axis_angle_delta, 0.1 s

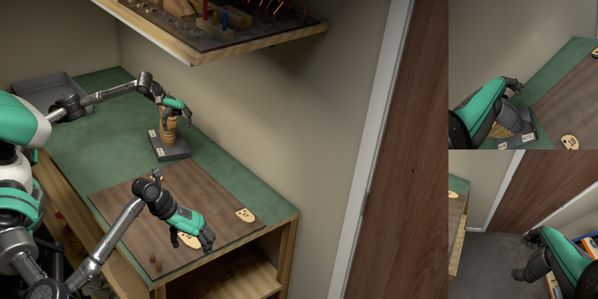R 524 -362 278, 1 0 -100, 98 -21 1, 61, tips 15 9 124, 21 85 126, 4 85 125, -12 86 122, -28 88 109. L 615 313 230, 3 0 -100, -99 -16 -3, 72, tips 15 -3 124, 24 -90 125, 6 -90 126, -10 -41 66, -21 -39 59. Base. Camera 316 -1337 1248, 24 80 -56, 96 -26 3

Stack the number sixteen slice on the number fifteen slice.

right position: 0.0 0.0 0.0; gripper: 6.2; thumb: 0.0 -0.1 0.0; index: 0.0 0.0 0.0; middle: 0.0 0.0 0.0; ring: 0.0 0.0 0.0; little: 0.0 0.0 0.0
left position: -0.2 -5.3 -1.5; rotation: -0.11 0.29 0.95 1.3; gripper: 7.2; thumb: 0.0 0.0 0.0; index: 0.0 0.0 0.0; middle: 0.0 0.0 0.0; ring: 0.0 0.0 -0.1; little: 0.0 0.0 0.0
base: 0.0 0.0 0.0
